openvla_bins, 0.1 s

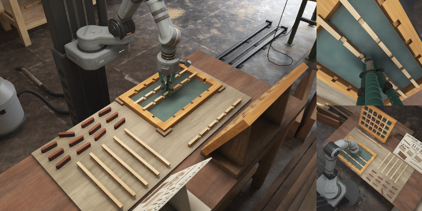R 42 -68 1391, -1 73 68, -72 -48 50, 20. Base. Camera 963, 1 -72 -69

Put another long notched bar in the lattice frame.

128 129 129 128 128 128 28 128 128 128
